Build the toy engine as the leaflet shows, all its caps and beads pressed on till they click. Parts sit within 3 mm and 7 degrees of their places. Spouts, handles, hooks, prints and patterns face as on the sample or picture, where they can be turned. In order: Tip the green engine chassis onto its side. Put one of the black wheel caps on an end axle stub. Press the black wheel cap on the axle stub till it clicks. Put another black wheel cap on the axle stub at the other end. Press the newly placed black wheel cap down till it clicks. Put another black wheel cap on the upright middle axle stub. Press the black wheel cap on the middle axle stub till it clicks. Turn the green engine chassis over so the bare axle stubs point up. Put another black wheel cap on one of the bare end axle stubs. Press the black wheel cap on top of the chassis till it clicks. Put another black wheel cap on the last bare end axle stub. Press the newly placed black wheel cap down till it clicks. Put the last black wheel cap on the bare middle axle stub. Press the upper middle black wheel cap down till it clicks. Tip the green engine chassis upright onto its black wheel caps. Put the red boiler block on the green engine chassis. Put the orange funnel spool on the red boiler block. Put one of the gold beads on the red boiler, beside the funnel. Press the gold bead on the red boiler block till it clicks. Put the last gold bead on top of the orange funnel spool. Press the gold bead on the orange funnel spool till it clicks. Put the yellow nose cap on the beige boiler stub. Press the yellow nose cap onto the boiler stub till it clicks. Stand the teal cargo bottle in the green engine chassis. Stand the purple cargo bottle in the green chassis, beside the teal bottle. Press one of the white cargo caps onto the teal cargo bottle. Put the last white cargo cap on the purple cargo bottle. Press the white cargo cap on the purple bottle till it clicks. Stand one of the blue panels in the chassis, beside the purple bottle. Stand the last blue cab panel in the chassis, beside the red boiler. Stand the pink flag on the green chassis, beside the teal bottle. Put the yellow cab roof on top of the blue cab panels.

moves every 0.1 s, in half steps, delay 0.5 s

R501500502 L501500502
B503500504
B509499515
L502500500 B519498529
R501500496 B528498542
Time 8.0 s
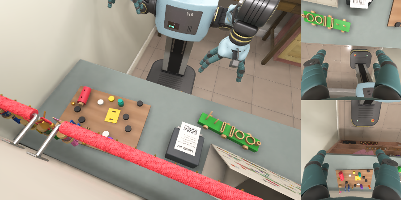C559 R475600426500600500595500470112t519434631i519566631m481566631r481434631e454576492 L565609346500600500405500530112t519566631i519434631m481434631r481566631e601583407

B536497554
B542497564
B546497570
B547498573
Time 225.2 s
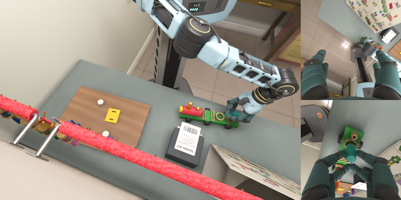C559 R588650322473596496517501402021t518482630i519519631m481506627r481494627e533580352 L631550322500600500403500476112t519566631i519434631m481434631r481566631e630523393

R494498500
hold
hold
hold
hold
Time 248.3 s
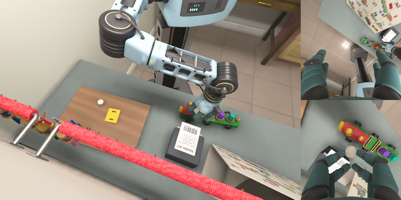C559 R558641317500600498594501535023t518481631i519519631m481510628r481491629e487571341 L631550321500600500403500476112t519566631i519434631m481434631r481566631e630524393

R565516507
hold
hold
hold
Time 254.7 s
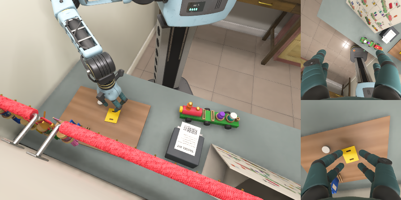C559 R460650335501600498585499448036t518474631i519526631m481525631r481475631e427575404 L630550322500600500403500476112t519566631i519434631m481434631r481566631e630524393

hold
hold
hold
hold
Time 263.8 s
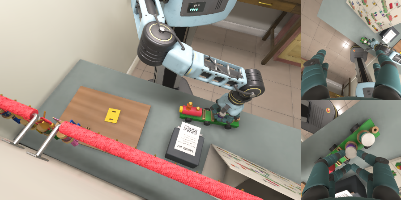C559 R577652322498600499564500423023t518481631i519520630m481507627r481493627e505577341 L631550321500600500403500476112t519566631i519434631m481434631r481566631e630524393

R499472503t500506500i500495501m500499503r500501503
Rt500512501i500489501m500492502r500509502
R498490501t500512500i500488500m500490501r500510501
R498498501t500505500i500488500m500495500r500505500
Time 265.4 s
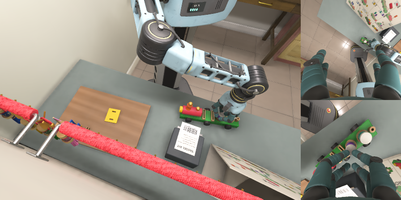C559 R576649322498600499564500423004t518490631i519510631m481510631r481491631e505576341 L631550322500600500403500476112t519566631i519434631m481434631r481566631e630523393

Ri500502501
Ri500502502
Rt500496502
Rt501496503
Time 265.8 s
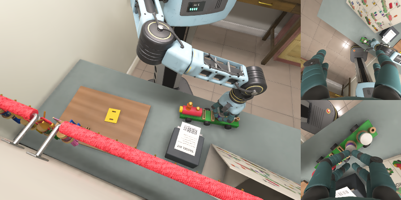C559 R577650322500600499564499423001t518492630i519509630m481510631r481490631e505577341 L631550322500600500403500476112t519566631i519434631m481434631r481566631e630524393

R496528501t501495503i500503503
R496526501
R496518501t500494503
R496508501t500494504
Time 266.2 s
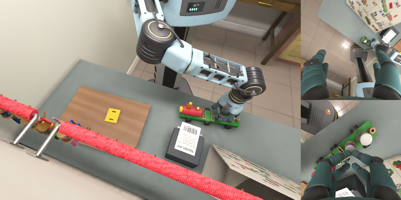C559 R577650322500600499564499424000t518492629i519509630m481510631r481490631e505577341 L631550322500600500403500476112t519566631i519434631m481434631r481566631e629524392

R496500501t500494504i500504503
R494488502t500493503i500505503
R494468496t500493503i500505503
R485448489496496501500t500489502i500509502m500505500r500495500
R448444478494490502500t500496499i500505499
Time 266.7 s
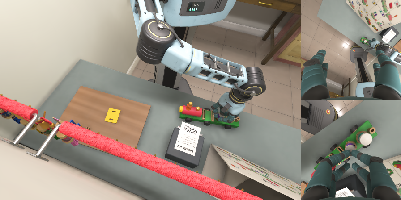C559 R577650322500600499564499424000t519492630i519508630m481510631r481490631e505576341 L631550322500600500403500476112t519566631i519434631m481434631r481566631e629525392

R403456472494482502500t500500498i500502498e414466495
R365476468493478503500t500503498e378474501
R343488468493476503500i500499499e363478511
R333498469493474503500e354488523
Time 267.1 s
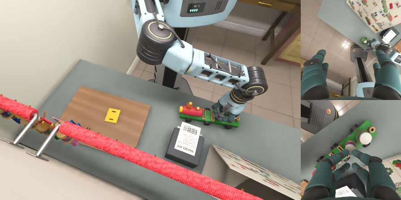C559 R576648322499600499564500424010t519486633i519512633m481510631r481490631e504575341 L631550321500600500403500476112t519566631i519434631m481434631r481566631e630524393

R329500471493474503500e359490534 Le497508493
R330502473493474503500e360492549
R330502477493474505500 Le496512491
R329502482493472505500
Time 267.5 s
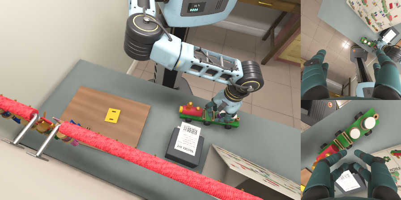C559 R562641317498600495571498430014t519484632i519515631m481514631r481486631e488570340 L631550322500600500403500476112t519566631i519434631m481434631r481566631e630523393

R327502487493472505500
R325502494493474505500
R326502500491474506500
R326502506492474507500
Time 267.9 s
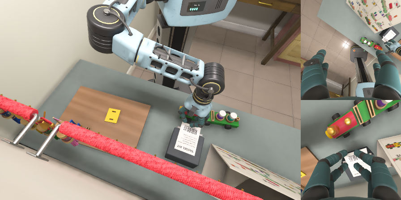C559 R536641312499600490580495441014t519485631i519515631m481515631r481486631e465568347 L631550322500600500403500476112t519566631i519434631m481434631r481566631e630524393

R327502513492474507500
R327502519492476507500
R327502525492476507500
R329502529492476507500
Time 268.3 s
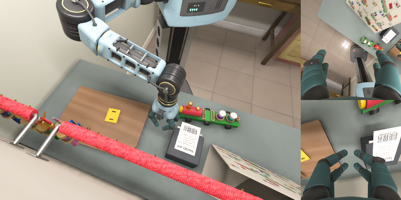C559 R509641309499599486588495453014t519485631i519515631m481515631r481486631e446570361 L631550321500600500403500476112t519566631i519434631m481434631r481566631e630524393

R329500529492474507500
R328502527493474509500e475520611
R331502519493476509500
R345504495494480507500
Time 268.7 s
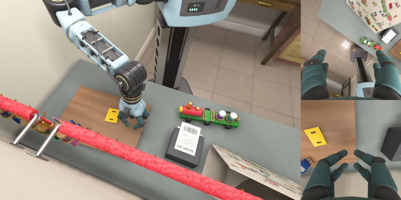C559 R481642310498598482594495466014t519485631i519515631m481515631r481486631e432573381 L630550321500600500403500476112t519566631i519434631m481434631r481566631e630524393

R366508467496484506500
R401508445
R433506440497494503500
R465502456
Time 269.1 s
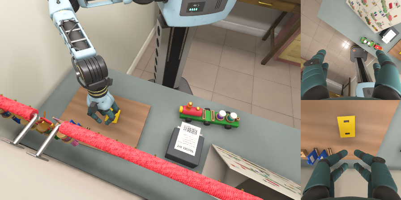C559 R454642314498597477598497480014t519485631i519515631m481515631r481486631e427576399 L630550322500600500403500476112t519566631i519434631m481434631r481566631e630524393

hold
hold
hold
hold
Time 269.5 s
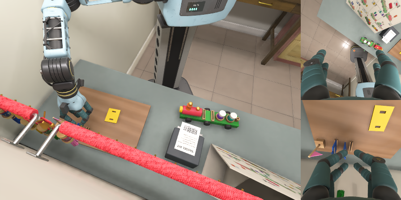C559 R434643309498597475599499489014t519485631i519515631m481515631r481486631e428575397 L630550322500600500403500476112t519566631i519434631m481434631r481566631e630524393

hold
hold
hold
R503498503
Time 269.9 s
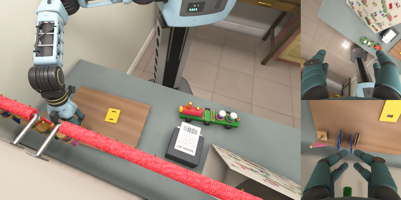C559 R431644305498597474599499489014t519485631i519515631m481515631r481486631e428575394 L631550322500600500403500476112t519566631i519434631m481434631r481566631e630524393

hold
R503498503
hold
hold
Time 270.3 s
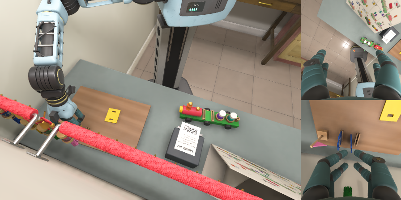C559 R431644305498597474599500489014t519485631i519515631m481515631r481486631e428575394 L630550321500600500403500476112t519566631i519434631m481434631r481566631e630524393

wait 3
R501520504
R501540504
R503552503
R503548503t500506500i500495500m500495500r500505500
R501534504
Rt500506500i500495500r500505500
Rt500506500i500495500m500495500r500505500
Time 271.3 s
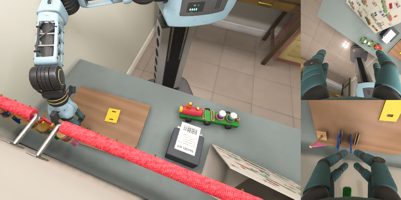C559 R431645305498597474599500489014t519485631i519515631m481515631r481486631e428575394 L630550322500600500403500476112t519566631i519434631m481434631r481566631e630524393

Rt500505500i500495500m500495500r500505500
Rt500501500i500499500m500495500r500505500
R503500501t500503498i500495498m500498499r500503499
Rt500508496i500488494m500491495r500509495
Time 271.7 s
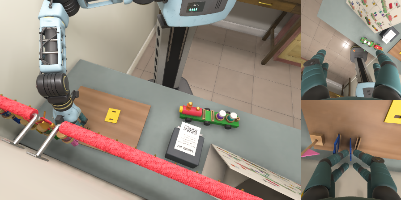C559 R431652305498597474599500489005t519490631i519511631m481511631r481489631e429575392 L630550321500600500403500476112t519566631i519434631m481434631r481566631e630524393

Rt500513494i500481491m500485492r500516491
R501496504t500514493i500480489m500482490r500518490
R504480511m500483491
R510462524
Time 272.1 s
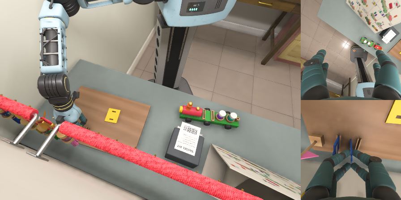C559 R431653305498597474599500489001t519492632i519510632m481507631r481493632e429575392 L631550322500600500403500476112t519566631i519434631m481434631r481566631e630524393

R524452551
R542452569e490512568
R569472550501510502500e495508536
R594496514501522502500e503504486
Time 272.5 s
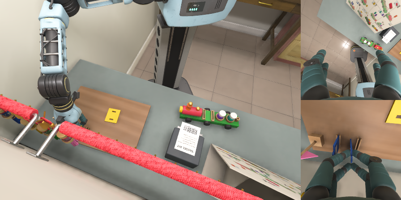C559 R432653305498597474599500489000t519494631i519509631m481506630r481495630e428575392 L630550321500600500403500476112t519566631i519434631m481434631r481566631e630524393

R608514479500530500500
R605522461500532500500
R580526464500524500500
R553526477
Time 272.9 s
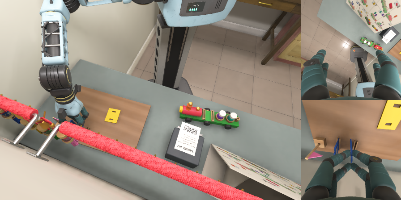C559 R436646312497597474599500489000t519494631i519508631m481506630r481495630e427576402 L630550322500600500403500476112t519566631i519434631m481434631r481566631e630524393

R529524491499506498500
R514520499t500509496i500485493m500487494r500513494
Rt500503499i500495498m500496498r500504498
Rt500499500i500501500m500501500r500499500
